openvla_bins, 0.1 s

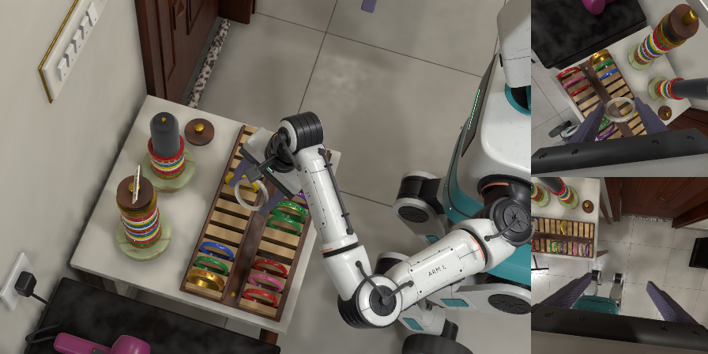R 216 -377 1484, -6 45 89, 33 -83 45, 128. L -29 34 1509, -34 41 84, -73 -68 4, 70. Base. Camera 1531, 6 -46 -89

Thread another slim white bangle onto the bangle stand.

128 128 128 128 128 128 255 115 114 123 115 118 145 121 128 128 128
